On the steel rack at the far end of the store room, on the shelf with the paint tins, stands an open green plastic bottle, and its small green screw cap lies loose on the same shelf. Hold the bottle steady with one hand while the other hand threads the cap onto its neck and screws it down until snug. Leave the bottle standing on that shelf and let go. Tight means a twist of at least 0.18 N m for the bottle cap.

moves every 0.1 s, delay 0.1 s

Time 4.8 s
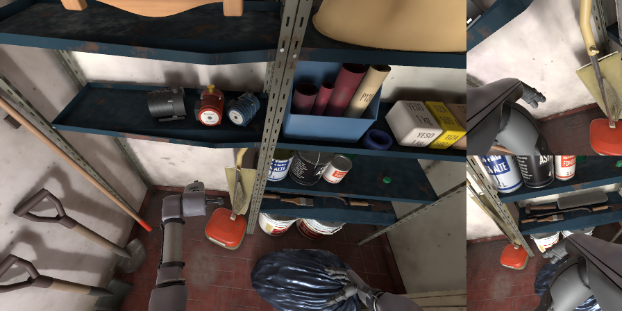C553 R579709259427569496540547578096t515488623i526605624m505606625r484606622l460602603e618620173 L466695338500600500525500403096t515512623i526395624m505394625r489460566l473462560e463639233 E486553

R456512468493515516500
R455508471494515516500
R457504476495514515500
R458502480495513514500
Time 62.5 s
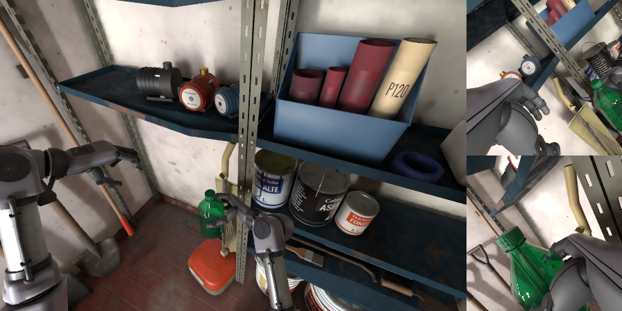C540 R488641341407538500499498600076t516501624i525592626m505594625r485593621l463588609e536650239 L429595339524592532434539436044t515483624i523424625m505424625r489460566l473463559e420614255 E490540

R568498484500526500500i500482500m499489499
R567498482500527501500i500482500m499489499r500493501 L500500500
R566498482500527501500i500482500m499489499r500493501
R567498482500528500500i500481500m499489499r500493501
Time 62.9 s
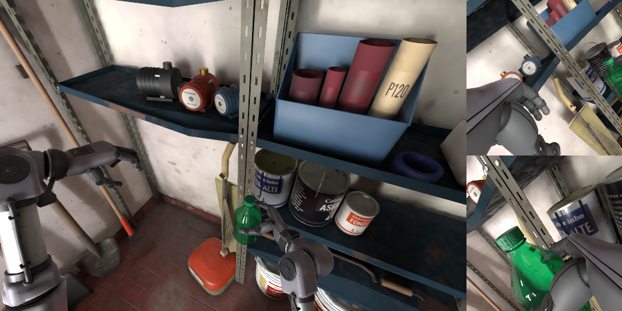C540 R517640335414537535538499593076t515502624i525592625m505594625r485593622l463588609e545658221 L429595339524592532434539436044t515483624i523424625m505424625r489460566l473463559e420615255 E490540

R565498483500528500500i500481500m499489499r500493500
R565498483500528500500i500481500m499489499r500494500
R564498483500528500500i500482500m499489499r500494500
R565499483500528500500i500482500m499489499r500493500
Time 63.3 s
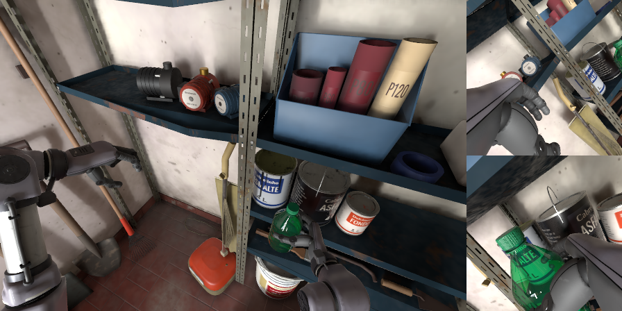C540 R546639328436538567572499570076t515502624i525592625m505594625r485593622l463588609e555660207 L429595339524592532434539436044t515483624i523424625m505424625r489460566l473463559e420615255 E490540

R563499484500527500500i500481500m499489499r500493500
R565500485500527500500i500481500m499489499r500493500
R566501487501527500500i500482500m499489499r500493500
R567502491501527500500i500482500m499489499r500493500
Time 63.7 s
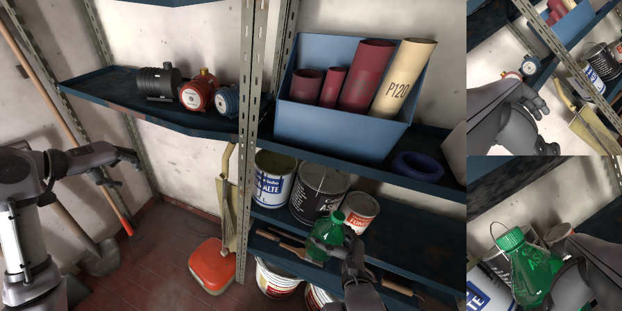C540 R575639322466538586593499537076t515502624i525592625m505594625r485593621l463588609e575659200 L429595339524592532434539436044t515483624i523424625m505424625r489460566l473463559e420615255 E490540

R565503495500525500500i500482500m499489499r500493500
R566504499500523499500i500482501m499489500r500493501
R568505504500522499500i500482501m499489500r500493501
R567505510500520500500i500481500m499489499r500493501
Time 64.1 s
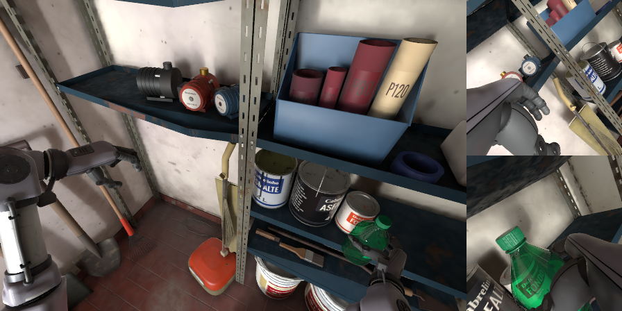C540 R604640322495537593600499505077t515502624i525592626m505594625r485593622l463588609e599651202 L429595339524592532434539436044t515483624i523424625m505424625r489460566l473463559e420615255 E490540

R566505518500518500500i500481500m499488499r500493500
R562505527499515500500t502535497i500481500m499488499r500494500
R558505537499513500500i500482500m499489499r500494500
R551504544500510500500i500481500m499489499r500493500
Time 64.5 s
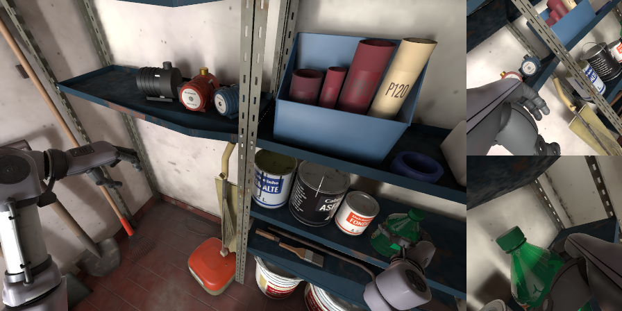C540 R631642333515538591599499484076t515502624i525592625m505594625r485593622l463588609e611643215 L429595339524592532434539436044t515483624i523424625m505424625r489460566l473463559e420615255 E490540

R544503550500508500500i500481500m499489499r500493500
R535502549500506500500i500481500m499489499r500493500
R525504541i500481500m499489499r500493500
R516508527499502500500t503535497i500482500m499489499r500493500
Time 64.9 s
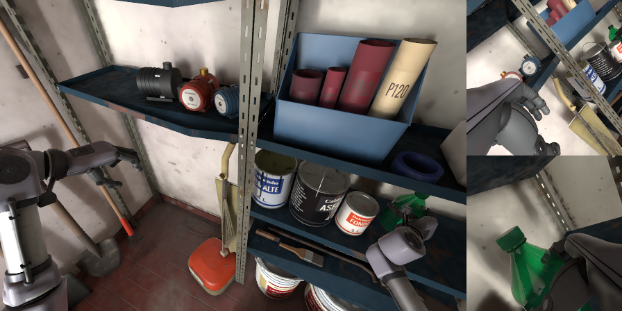C540 R646643352522537590597499476076t515502624i525592625m505594625r485593621l463588609e604641236 L429595339524592532434539436044t515483624i523424625m505424625r489460566l473463559e421615255 E490540

R508512512i500482500m499489499r500493500
R503513503500501500500i500482500m499489499r500493500
R500510500i500481500m499489499r500493500
R500505500i500481500m499489499r500493500
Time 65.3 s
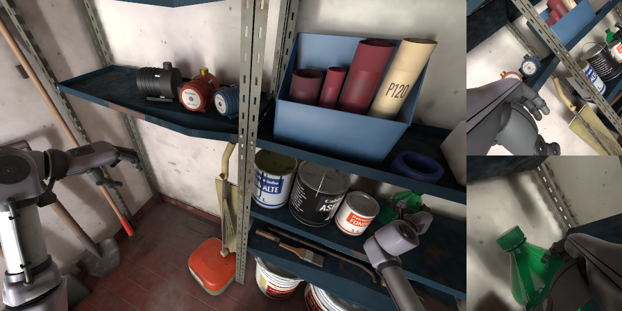C540 R648648355524537590597499475076t516501624i525592625m505594625r485592621l463588609e601641240 L429595339524592532434539436044t515483624i523424625m505424625r489460566l473463559e421615255 E490540

Rt501535497i500481500m499489499r500493501
Ri501481500m499489499r500493501
Ri501482500m499489499r500493501
Ri501482500m499489499r500493500
Rt500520500i501490501m499494500r500496500
Rt500502500i500499500m500499500r500499500
Rt500499500i500501500m500501500r500501500
Rl500501500
Rt500501500m500501500r500501500l500502500
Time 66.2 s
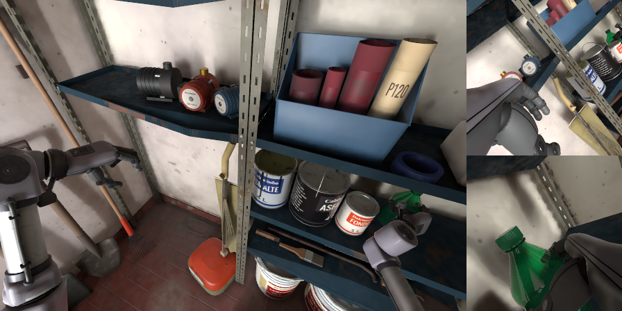C540 R648648355524537590597499475081t516498624i525593625m505595625r485594621l463588609e601641240 L429595339524592532434539436044t515483624i523424625m505424625r489460566l473463559e420615255 E490540

Rt500501500i500501500m500501500r500502500l500502499
Rt500497500i500504500m500505500r500505500l499504499
Rt499493500i501509500m500507500r499508500l498507497
Rt499489499m500510500r499507500l497512495
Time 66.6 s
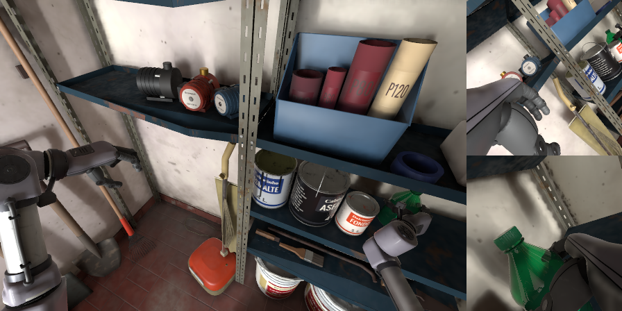C540 R648648355524538590597499475089t516495624i525599625m505600625r485599622l463590609e601641240 L429595339524592532434539436044t515483624i523424625m505424625r489460566l473463559e420615255 E490540

Rr499506500l498509496
Rt499496499i500503499r500505500
Rl499505497
hold
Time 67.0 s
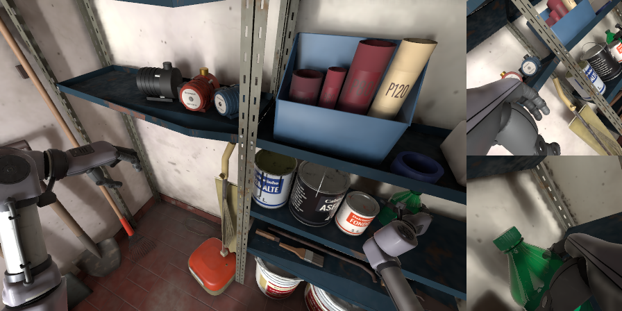C540 R648648355524537590597499475096t515487623i526605625m505606625r484606622l461597606e601641240 L429595339524592532434539436044t515483624i523424625m505424625r489460566l473463559e420615255 E490540

hold
Rl499504498
hold
hold
hold
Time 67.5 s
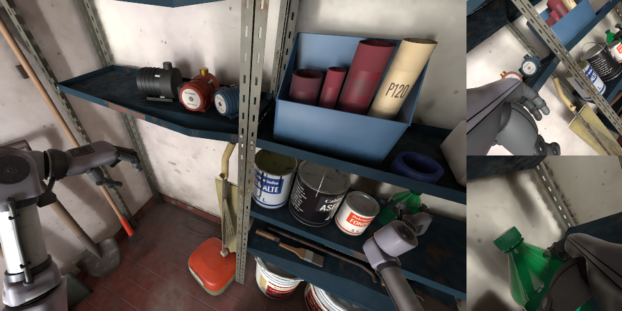C540 R648648355524537590597499475096t515487623i526605624m505606625r484606622l460601604e601641240 L429595339524592532434539436044t515483624i523424625m505424625r489460566l473463559e420615255 E490540

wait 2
R500499499
R499498496
R498496491
R496493486
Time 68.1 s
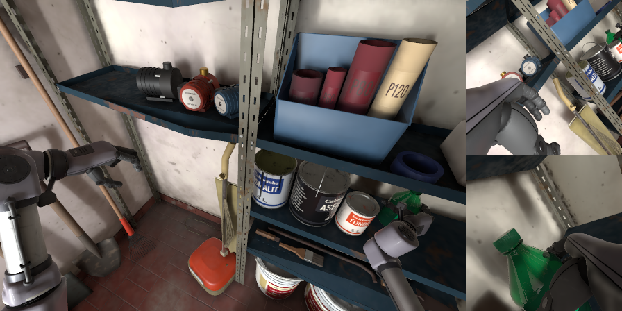C540 R648647353524537590597499475096t515487623i526605624m505606625r484606622l460602603e602641238 L429595339524592532434539436044t515483624i523424625m505424625r489460566l473463559e420615255 E490540

R494490478
R491485468
R489482460500504500500
R487479455500510500500
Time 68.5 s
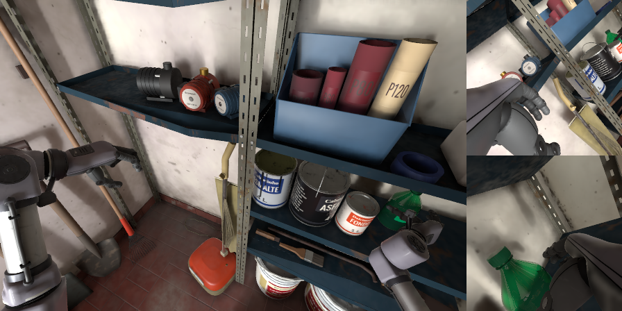C540 R645641341526537589596499473096t515487623i526605624m505606625r484606622l460602603e610641226 L429595339524592532434539436044t515483624i523424625m505424625r489460566l473463559e420615255 E490540

R486479456500514500500
R486480459500515500500
R489485467500512500500
R493490478500508500500
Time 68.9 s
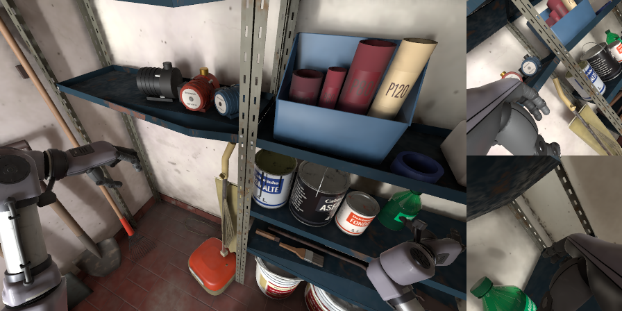C540 R640633323542537583589500455096t515487623i526605624m505607625r484606622l460602603e611641220 L429595339524592532434539436044t515483624i523424625m505424625r489460566l473463559e420615255 E490540

R497493487500506500500
R499497495
hold
hold
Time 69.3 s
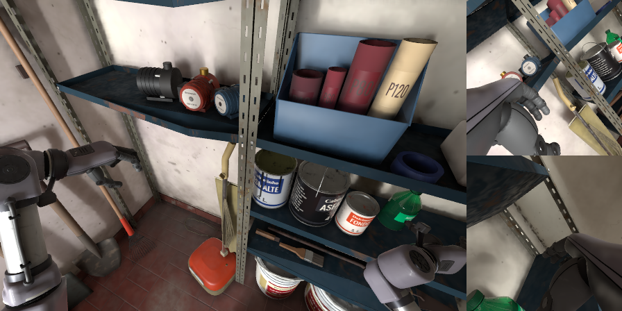C540 R639632320546537580587500450096t515487623i526605624m505607625r484606622l460602603e610642220 L429595339524592532434539436044t515483624i523424625m505424625r489460566l473463559e420615255 E490540

hold
hold
hold
R500500501
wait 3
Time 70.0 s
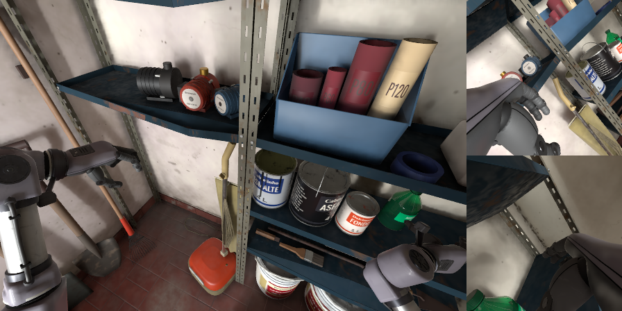C540 R639632320546537580587500450096t515487623i526605624m505607625r484606622l460602603e610642220 L429595339524592532434539436044t515483624i523424625m505424625r489460566l473463559e420615255 E490540

hold
hold
hold
hold
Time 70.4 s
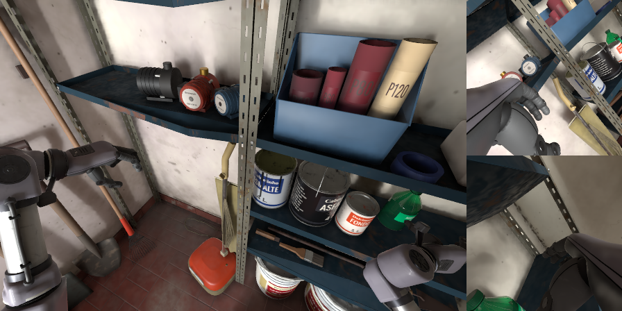C540 R639632320546537580587500450096t515487623i526605624m505607625r484606622l460602603e610642220 L429595339524592532434539436044t515483624i523424625m505424625r489460566l473463559e420615255 E490540

hold
hold
hold
hold
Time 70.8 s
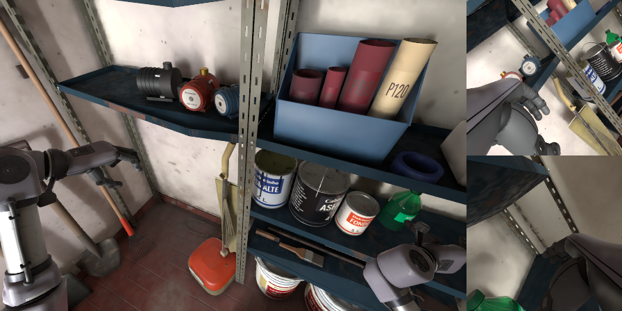C540 R639632320546537580587500450096t515487623i526605624m505607625r484606622l460602603e610642220 L429595339524592532434539436044t515483624i523424625m505424625r489460566l473463559e420615255 E490540

done
